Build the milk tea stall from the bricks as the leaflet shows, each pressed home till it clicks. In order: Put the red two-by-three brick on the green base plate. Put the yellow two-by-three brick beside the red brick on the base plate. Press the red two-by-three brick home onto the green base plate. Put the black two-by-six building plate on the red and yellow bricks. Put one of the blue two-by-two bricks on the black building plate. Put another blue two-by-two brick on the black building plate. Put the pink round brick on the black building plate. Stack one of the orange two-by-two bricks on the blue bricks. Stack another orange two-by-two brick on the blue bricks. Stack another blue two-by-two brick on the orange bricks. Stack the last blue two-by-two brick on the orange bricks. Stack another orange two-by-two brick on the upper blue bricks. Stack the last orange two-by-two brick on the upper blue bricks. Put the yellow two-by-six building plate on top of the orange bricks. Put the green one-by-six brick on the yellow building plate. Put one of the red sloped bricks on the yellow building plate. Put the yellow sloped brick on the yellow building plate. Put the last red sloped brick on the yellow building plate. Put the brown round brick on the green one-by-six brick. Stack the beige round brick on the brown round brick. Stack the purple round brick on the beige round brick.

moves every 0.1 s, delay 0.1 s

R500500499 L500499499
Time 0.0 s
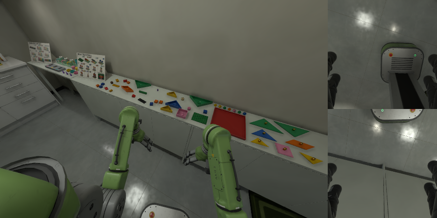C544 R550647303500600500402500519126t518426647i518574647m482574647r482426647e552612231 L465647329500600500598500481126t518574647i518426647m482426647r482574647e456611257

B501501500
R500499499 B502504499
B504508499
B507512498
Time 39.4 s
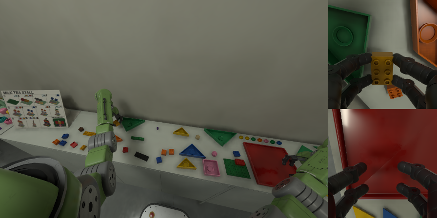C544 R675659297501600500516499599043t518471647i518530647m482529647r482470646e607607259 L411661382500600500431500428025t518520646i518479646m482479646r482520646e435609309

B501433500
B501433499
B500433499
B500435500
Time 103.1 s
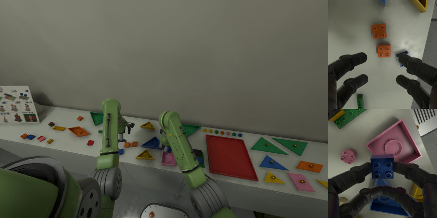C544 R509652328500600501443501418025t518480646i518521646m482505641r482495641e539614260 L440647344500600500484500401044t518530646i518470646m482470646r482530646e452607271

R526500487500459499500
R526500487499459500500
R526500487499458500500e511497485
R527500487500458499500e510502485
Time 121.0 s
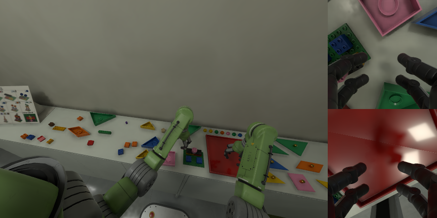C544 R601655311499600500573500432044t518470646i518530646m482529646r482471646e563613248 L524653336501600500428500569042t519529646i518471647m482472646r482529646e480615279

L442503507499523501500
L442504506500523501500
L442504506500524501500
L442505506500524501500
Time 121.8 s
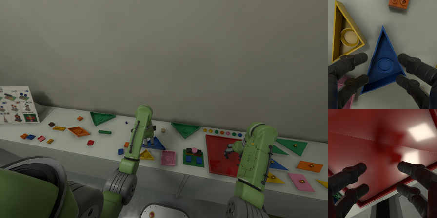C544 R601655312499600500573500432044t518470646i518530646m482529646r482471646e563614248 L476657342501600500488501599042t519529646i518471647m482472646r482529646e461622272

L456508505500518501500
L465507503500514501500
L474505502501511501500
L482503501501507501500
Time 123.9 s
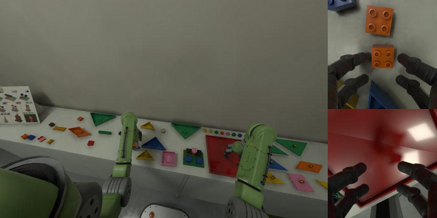C544 R601656311500600500573500432044t518470646i518530646m482529646r482471646e563614248 L456671344500600500502500600042t519529646i518471647m482472646r482529646e455630270

hold
L500500499
hold
Lt500498500i500503500m500502500r500498500
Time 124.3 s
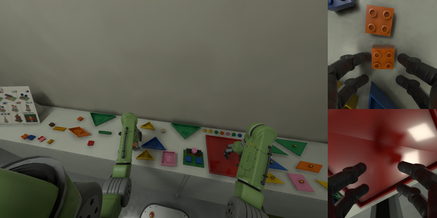C544 R601656312500600500573500432044t518470646i518530646m482529646r482471646e563614248 L456672344500600500502500600042t519529646i518471647m482472646r482529646e455631270

Lt500492500i500509500m500507500r500492500
Lt500488500i500512500m500511500r500488500
Lt500489500i500511500m500511500r500488500
Lt500496498i500508497m500506498r500493498
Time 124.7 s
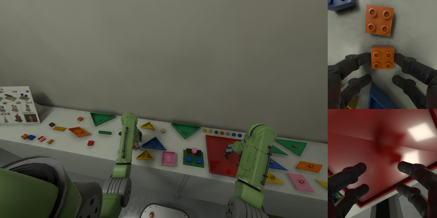C544 R601656312500600500573500432044t518470646i518530646m482529646r482471646e563614248 L456671344500600500502500600029t519522647i518478647m482479646r482521647e455631270

Lt500486494i500523490m500518492r500482492
Lt500476488i500536480m500529484r500471484
Lt500473487i500537480m500528484r500472484
Lt500470486i500539479m500522488r500479488
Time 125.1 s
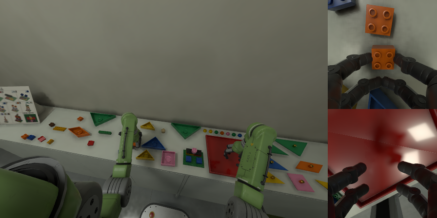C544 R601656312500600500573500432044t518470646i518530646m482529646r482471646e563614248 L456672344500600500502500600026t519521646i518480646m482495640r482505640e455631270

Lm500521489
L499499499
L499497499i500540479r500479488
L500494499
L500488499
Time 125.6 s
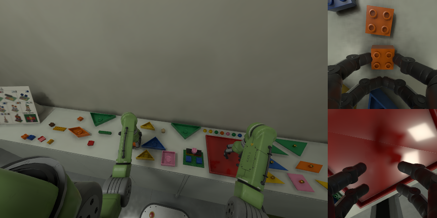C544 R601656311500600500573500432044t518470646i518530646m482529646r482471646e563614248 L456671344500600500502500600025t519520646i518479646m482495641r482505641e455631270

L500483499
L499479499
L499477499
L500480499
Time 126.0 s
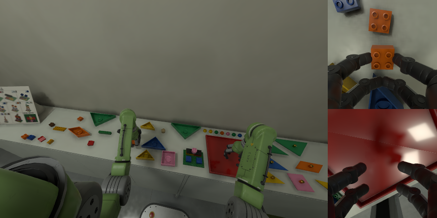C544 R601656311500600500573500432044t518470646i518530646m482529646r482471646e563614248 L456664344500600500502500600025t519520646i518479646m482495641r482505641e455627271

L500486499
L500492499
hold
hold
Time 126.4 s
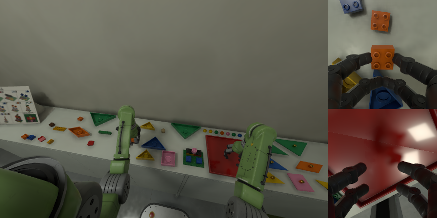C544 R601656312500600500573500432044t518470646i518530646m482529646r482471646e563614248 L456658344500600500502500600025t519520646i518479646m482495641r482505641e455622271

hold
L507500497500494500500
L515500495500487500500
L522500492500479500500
L526500490500472500500
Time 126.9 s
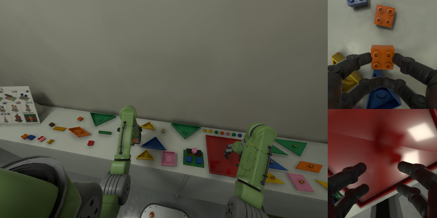C544 R601656311500600500573500432044t518470646i518530646m482529646r482471646e563614248 L459659343500600500493500600025t519520646i518479646m482495641r482505641e456622270

L531500489500466499500
L533499489500463499500
L534500489500462499500
L535500488500462499500
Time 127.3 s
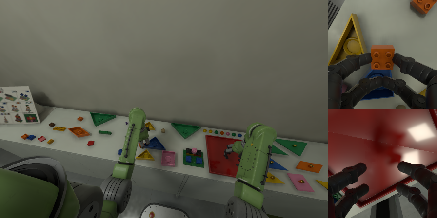C544 R601656312500600500573500432044t518470646i518530646m482529646r482471646e563614248 L471659339500600500448500586025t519520646i518479646m482495641r482505641e458619266

L535500488500461499500
L534500488500461500500
L534500488500461500500e507494499
L535500488500461499500e507499501
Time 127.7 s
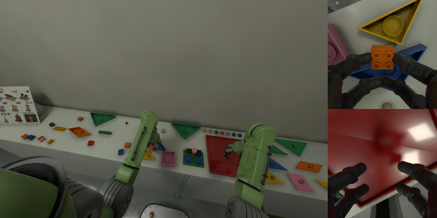C544 R601656312500600500573500432044t518470646i518530646m482529646r482471646e563614248 L486659334500600500410499544025t519520646i518479646m482495641r482505641e460614263

L535500489500461498500e508500503
L534500489500462499500e509499503
L534500488499462499500e510498504
L534500488500461499500e511499504
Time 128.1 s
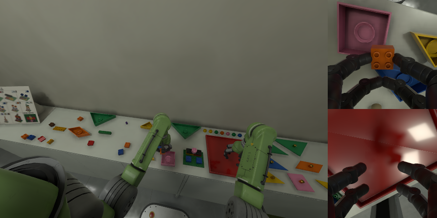C544 R601656312500600500573500432044t518470646i518530646m482529646r482471646e563614248 L501659329500600500401500489025t519520646i518479646m482495641r482505641e464614264

L534500488500461499500e511498504
L534500488500461499500e512497505
L535500488500461499500e514497505
L534500488500461499500e514497505
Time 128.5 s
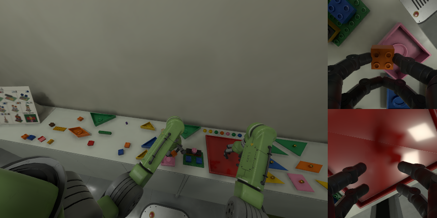C544 R601656312500600500573500432044t518470646i518530646m482529646r482471646e563615248 L516660325500600500422500437025t519520646i518479646m482495641r482505641e469613266

L530499489500465499500
L526499491500469499500
L521499492500476499500
L516499494500482499500
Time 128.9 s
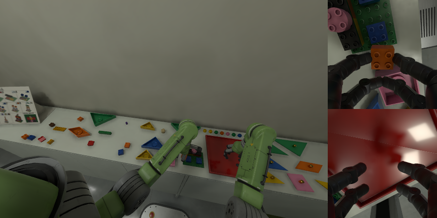C544 R601656312500600500573500432044t518470646i518530646m482529646r482471646e563615248 L529660320499600500464500407025t519520646i518479646m482495641r482505641e475610268

L511500495500488499500
L508499496500493499500
L504499498500497499500
L501499499
